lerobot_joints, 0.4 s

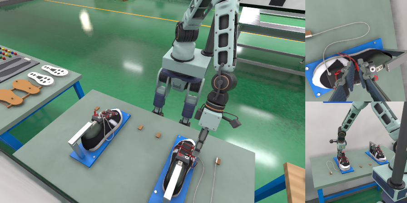R joints -33 36 -1 108 -44 19 -18, 559 247 149, 45 -1 -90, 90 -2 45, 12. Torso joints 432. Base. Camera 892 206 698, -64 -30 -71, -44 90 2
{"j1.pos": -32.7, "j2.pos": 35.6, "j3.pos": -1.3, "j4.pos": 107.6, "j5.pos": -43.9, "j6.pos": 19.3, "j7.pos": -17.5, "grip.pos": 9, "t1.pos": 431.8, "forward.pos": 0.0, "left.pos": 0.0, "turn_left.pos": 0.0}

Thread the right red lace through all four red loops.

{"j1.pos": -33.2, "j2.pos": 36.0, "j3.pos": -1.3, "j4.pos": 107.0, "j5.pos": -43.9, "j6.pos": 19.5, "j7.pos": -17.2, "grip.pos": 9, "t1.pos": 431.8, "forward.pos": 0.0, "left.pos": 0.0, "turn_left.pos": 0.0}
